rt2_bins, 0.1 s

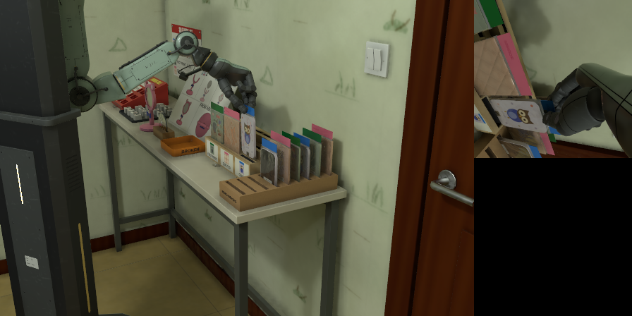R 354 -397 1073, -25 -57 -78, 91 -42 1, 0, tips 23 49 148, 30 65 149, 11 62 150, -13 45 73. Base. Camera -1076 -1073 1472, 84 42 -34, 44 -90 -1

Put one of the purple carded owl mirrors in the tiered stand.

0 128 128 127 129 128 129 255 128 128 128 128 128 128 128 128 128 128 128 128 128 128 128
